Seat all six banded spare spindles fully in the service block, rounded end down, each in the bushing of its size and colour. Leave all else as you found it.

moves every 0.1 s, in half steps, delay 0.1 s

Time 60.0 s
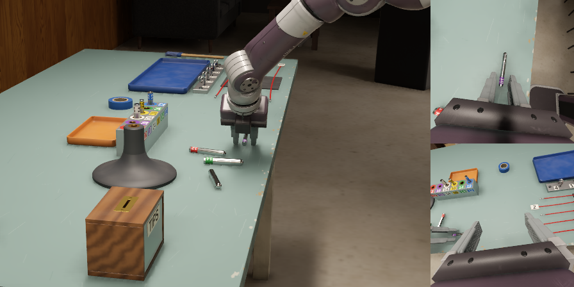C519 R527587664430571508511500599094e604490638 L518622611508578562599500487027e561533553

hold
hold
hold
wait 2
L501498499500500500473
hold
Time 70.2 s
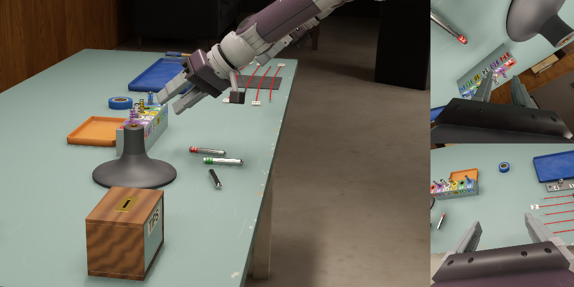C519 R527588664430571508511500599094e603490639 L478598593427566517435439456040e572525554

L545506474439550505500
L545508474439550505500
L543508476442552505500
L543510476443552504500
L543512476443552504500
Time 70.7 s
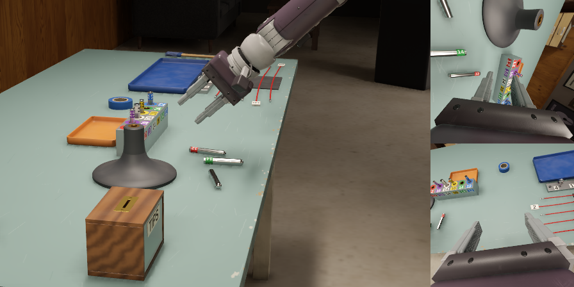C519 R527588664430571508511500599094e603490639 L490601586430570514436430531040e577518552

L540514476443554504500
L540516476443554504500
L539520477445554505500
L540522479446554504500
L537524478446554501500
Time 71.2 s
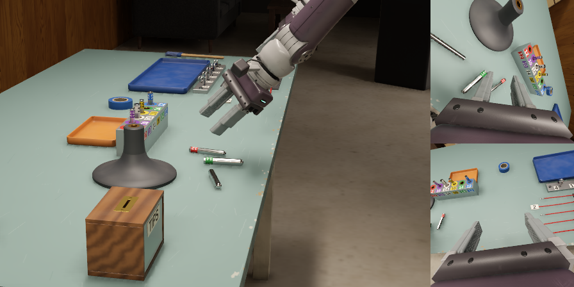C519 R527588664430571508511500599094e603490639 L500606580433573511469458585040e580514550

L536526480448554503500
L532532481450554503500
L529536484453550503500
L520536486463538502500
L512528492476526501500
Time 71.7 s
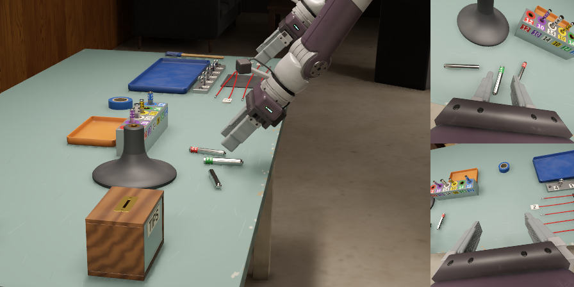C519 R527588664430571508511500599094e603490639 L506614577435576509508495600040e580515550

L504514496489514500500
L503504497
L503498497500500500500
hold
L501498499500500500487
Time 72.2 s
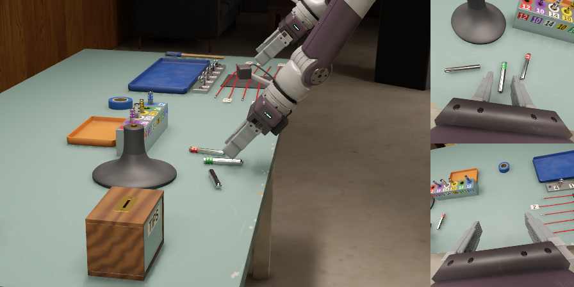C519 R527588664430571508511500599094e603490639 L507616576436576509514500599040e580516551

L503504500
L504508499
L504510499
L501508499
L501510499
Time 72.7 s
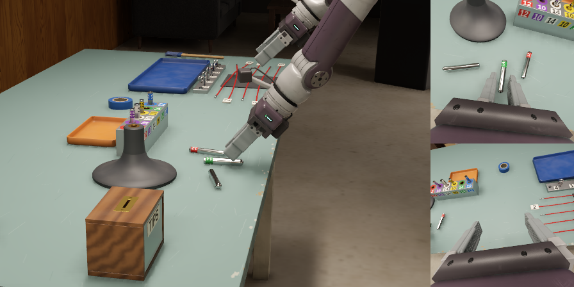C519 R527588664430571508511500599094e603490639 L507618577436576509514500599027e579518551

L501510499
L500510500
L500508500
L499506499
L499504499
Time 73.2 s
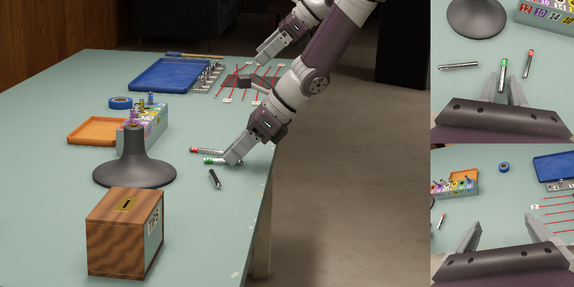C519 R527588664430571508511500599094e603490639 L507621577436577509514500599027e579521551

L499504499
L500506500
L500506500
L501498499
hold
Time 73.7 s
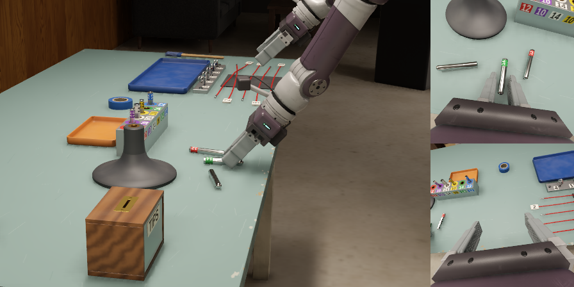C519 R527588664430571508511500599094e603491639 L507622577436576509514500599027e578522552

hold
hold
hold
hold
L501498499500500500473
hold
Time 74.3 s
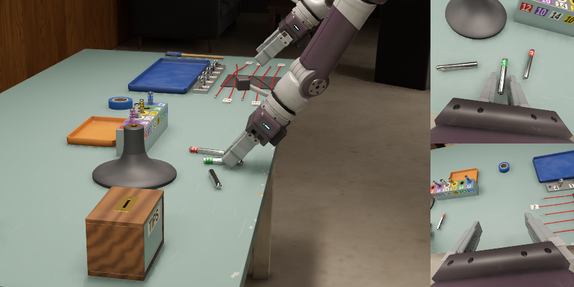C519 R527588664430571508511500599094e603490639 L507622577436576509514500599027e578521551

hold
hold
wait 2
L501482499499504499500
L503468500499510496500
L506462503496526493500
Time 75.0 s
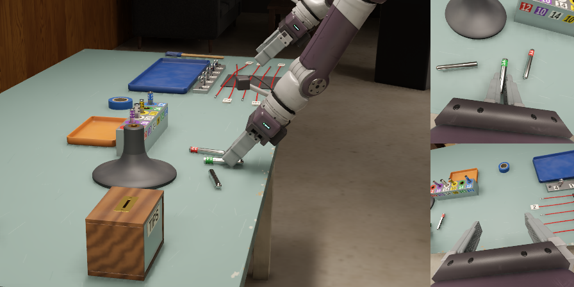C519 R527588664430571508511500599094e603490639 L507620577437577510516501599013e579518551

L507466507493544487500
L508474509492560486500
L511480509493566484500
L514486509496570487500
L512490510500570492500
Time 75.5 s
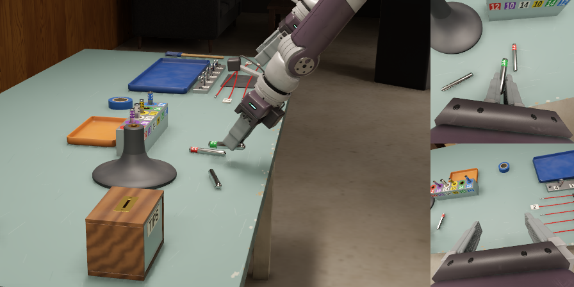C519 R527588664430571508511500599094e603490639 L509613580456585530559502581013e580517542

L514496512503572494500
L514500512506572497500
L514504512511572500500
L514508509516570502500
L514516506517566503500
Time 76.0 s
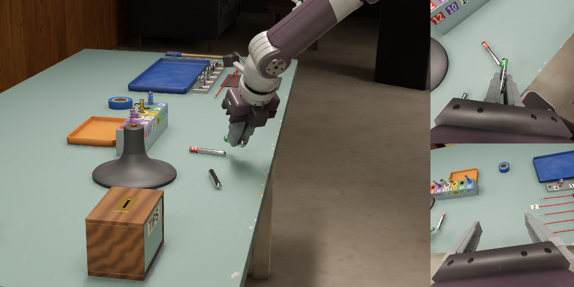C519 R527588664430571508511500599094e603490639 L512614583486584553596497529013e573527537

L513522505515558505500
L510524505514542506500
L507520502511526503500
L506512500507512502500
hold
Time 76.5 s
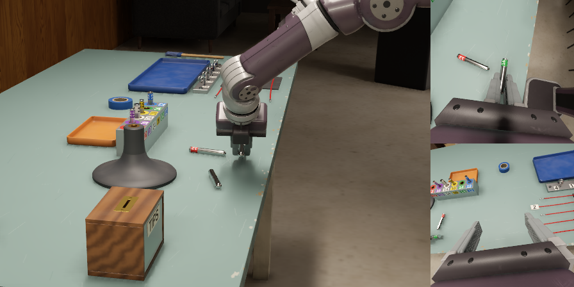C519 R527588664430571508511500599094e604490638 L514619584508577563599499489013e567539535

hold
hold
hold
hold
L500502500
L500508500
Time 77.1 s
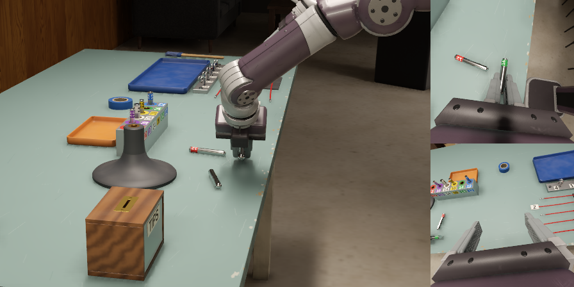C519 R527588664430571508511500599094e604490638 L514620584508577564599500489013e567539535

L501508499
L501506499
L501506499
L501506499
L501498499
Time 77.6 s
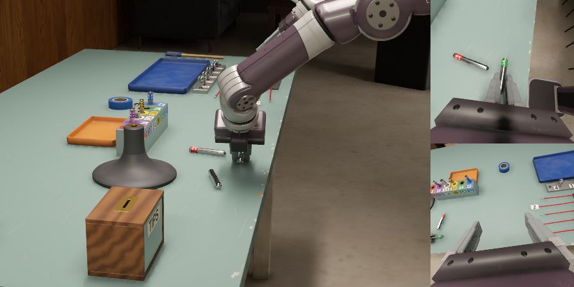C519 R527587664430571508511500599094e604490638 L514622585507576564599500489013e566541535

hold
hold
hold
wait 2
L503498497499500501514
hold
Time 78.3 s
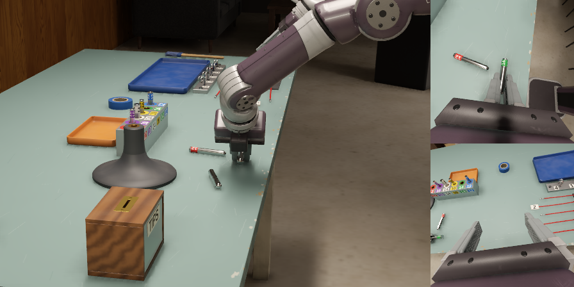C519 R527588664430571508511500599094e604490638 L514622584507577564599500489014e566540535

L503498500
hold
hold
hold
R499500487503488503460 L501478499
R495502469503474506460 L500456494500498503500
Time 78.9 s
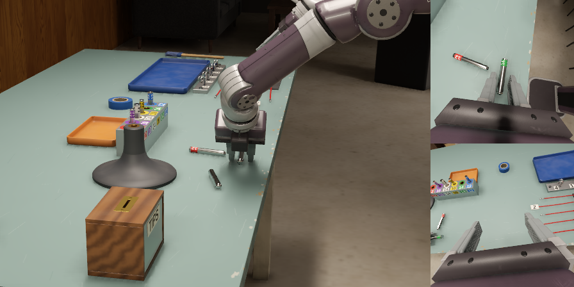C519 R527588664430571506508499600094e603491639 L514620585507577563599500489027e567539535

R489508439504458507460 L496446479495484510500
R483516412505446509500 L493448457488468517540
R480522392504438510500 L489450433488458522540
R479524382503434509500 L488450415491452525540
R479528379503432506461 L486452401494446525540
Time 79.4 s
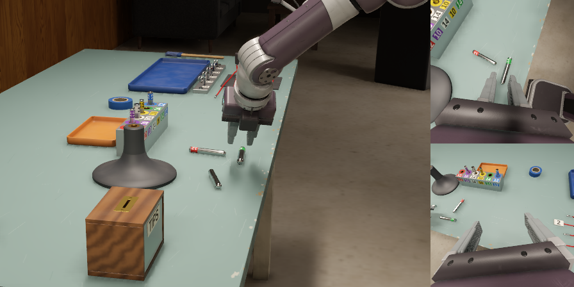C519 R522592644428566479467495594064e596496639 L512609574482580557598514512027e581522530

R481532378501432501500e466522499 L488452391498444524540e572450468
R484534381501434499500e469524493 L489454387504442518540e560454468
R486536384503434497500e471526489 L491456382508442514540e549458470
R488542385503434494500e469530485 L492456378512442510534e538462470
R486548389503436492500e468534481 L494458374517442506500e525462471
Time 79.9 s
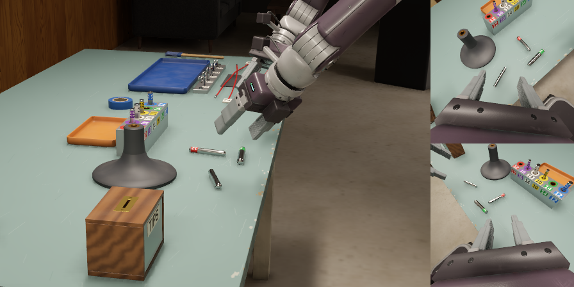C519 R517602611457569442416493554040e583507633 L508596543440571537572528563094e596511522

R489554401505438490500 L495462375521442499500
R491556415506442489500 L496466377524442494500
R497552442506456492500 L498470384524442491500
R501540469506472495500 L499474394524444488500
R503522489 L501484422520454489500
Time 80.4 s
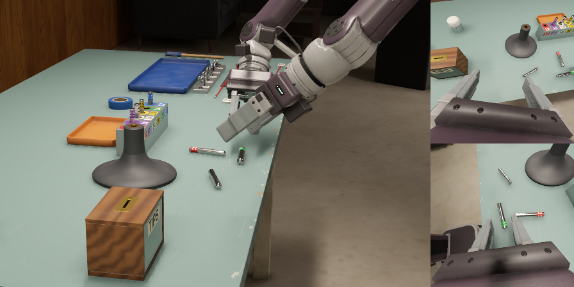C519 R515615593490574433401500515040e569524625 L507588515430568520536510593094e598502514

R500506497500496500500 L501492452514468492500
Re490492501 L502498479507482496500e479478492
Le485486495
hold
Re497494500
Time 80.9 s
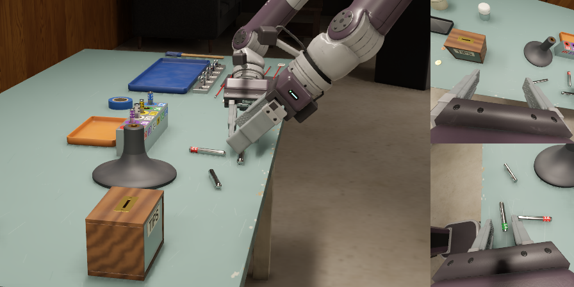C519 R515617592493574433401500511040e568525625 L507587506430570512517500599094e596499512

L503496500
hold
hold
hold
L501498501
R501498501 L503498503
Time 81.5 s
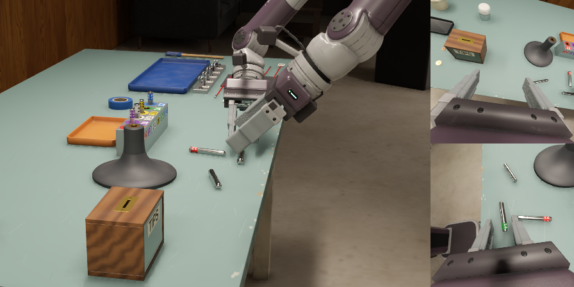C519 R515617592493574433401500511040e568524625 L507587506430570512517500599094e596498512

hold
L501498501
hold
hold
R501502501500500500487
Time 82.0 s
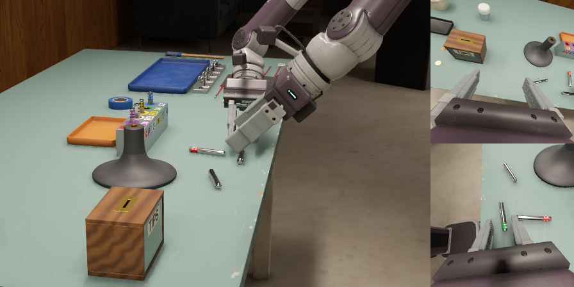C519 R515617592493574433401500511040e568524625 L507587506430570512517500599094e596498513

R501506501
R501508501
R501510501501498501500
R501510501
R501510501
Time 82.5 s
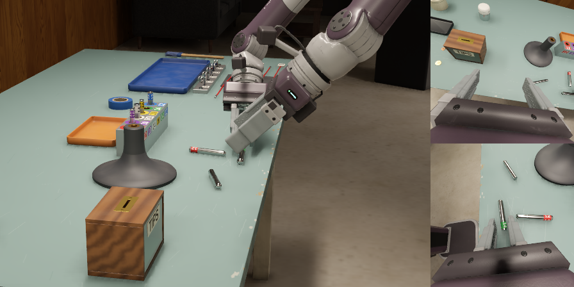C519 R515619592493574434400500510027e567526625 L507587506430570512517500599094e596498513

R501510501
R501510499
R501508499
R501506499
R503506500
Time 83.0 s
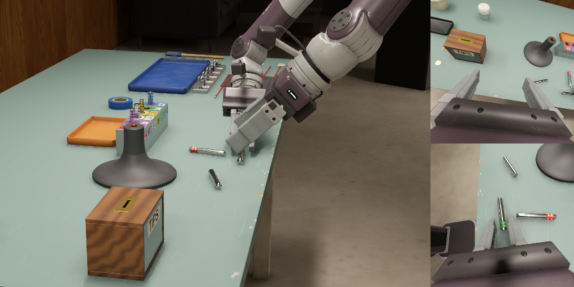C519 R514622592493574434400500510027e566529625 L507587506430570512517500599094e596498513

R503506500
R503504500
R503498500
hold
hold
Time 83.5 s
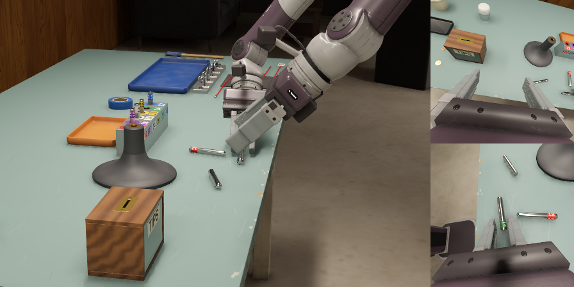C519 R515622592493574434401500510027e566529625 L506587506430570512517500599094e596499513

hold
hold
hold
R501498501500500500473
hold
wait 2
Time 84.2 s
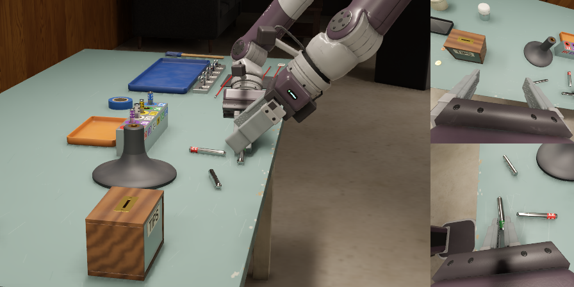C519 R515622592493574434401500510013e566529625 L507587506430570512517500599094e596498513

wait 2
R501480499500502497500
R500464500500508494500
R496450504500524486500
R490446510499542476500
R483448516498556469500
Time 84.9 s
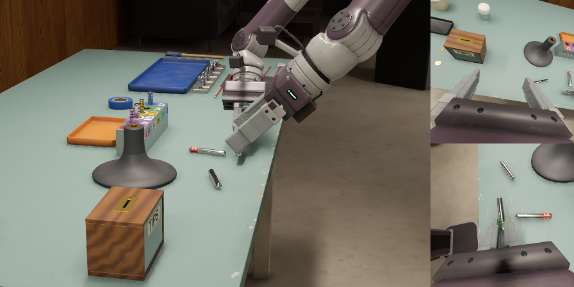C519 R513614593489576435404510527013e569521625 L507587506430570512517500599094e596498513

R477452519497564465500
R474458522495568463500
R472462523494568464500
R471466525491568467500
R470468526490570469500
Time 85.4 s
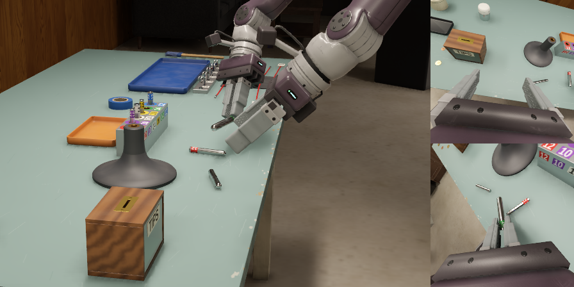C519 R507604598478578441439536570013e572513626 L507587506430570512517500599094e596498513

R470470526487570468500
R470472523485570470500
R468474525484570471500
R468474525482570473500
R468476527481570474500
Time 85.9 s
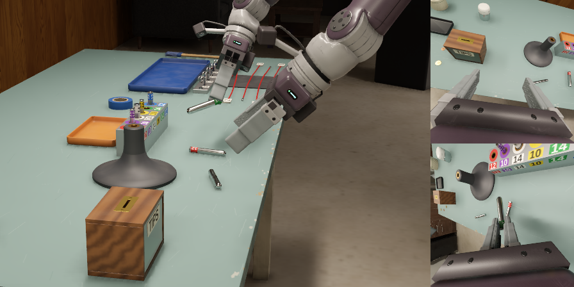C519 R497597605464579451510556582013e574509626 L507587506430570512517500599094e596498513

R468478527479570475500
R468480527477570478500
R468480525474570478500
R467482526472570479500
R467482526472570482500
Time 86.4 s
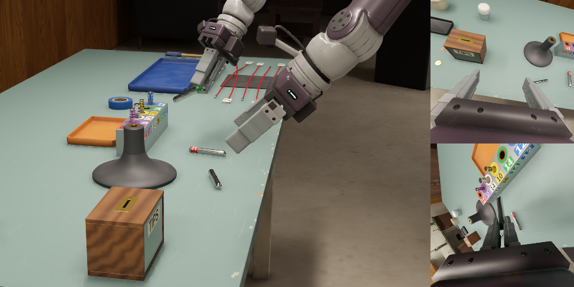C519 R488592612452579461566562543013e574509627 L507587506430570512517500599094e596498513

R468484527471570484500
R468484527466570485500
R467486526465568486500
R467486526465568489500
R467488526463568490500
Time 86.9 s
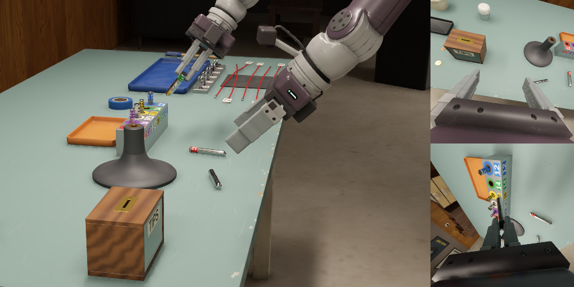C519 R479589619441576472581554477013e573510627 L507587506430570512517500599094e596498513

R468490525462568492500
R468490525461566493500
R467492523459564495500
R467496523456564497500
R467500523458564499500
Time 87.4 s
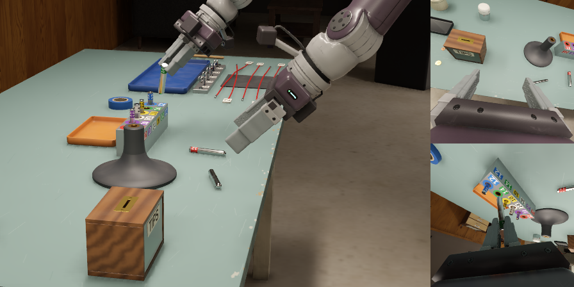C519 R469588626432571483551529419013e570514627 L507587506430570512517500599094e596498513

R470504518459558500500
R473506515462552503500
R481510509469540502500
R487510504479528501500
R494504503490514501500
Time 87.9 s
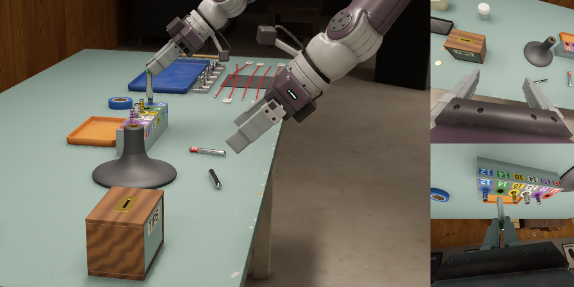C519 R463590629427567492514503401013e567519626 L507587506430570512517500599094e596498513

hold
hold
R503498500
R503500500
R501508499499500501500
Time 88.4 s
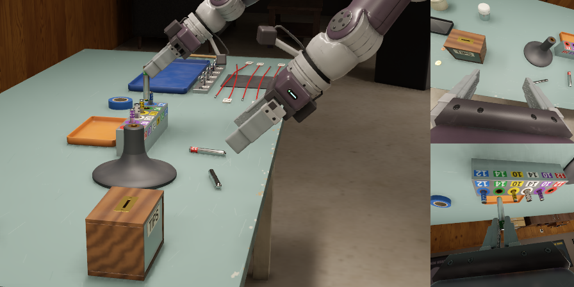C519 R462591629426567493510500401013e567520626 L507587506430570512517500599094e596498513

R502516496
R503518497
R503516500
R503518500
R503524500
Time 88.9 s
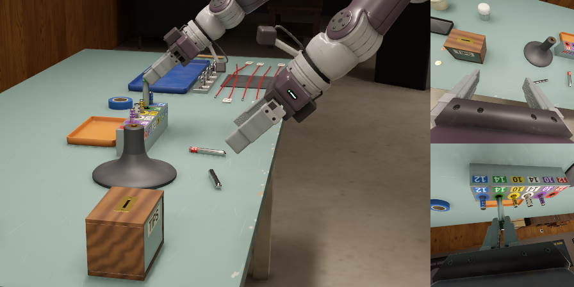C519 R462596629426567492510500401013e566523626 L507587506430570512517500599094e596498513

R503530500
R503534500
R503534500
R503534500
R503530500
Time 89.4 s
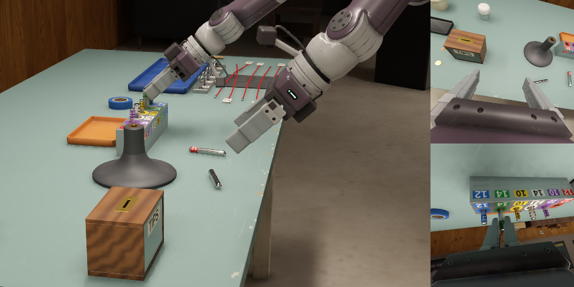C519 R462606629426567492510500401013e564529626 L507587506430570512517500599094e596498513

R503526500
R503520500
R506522500
hold
R506520500
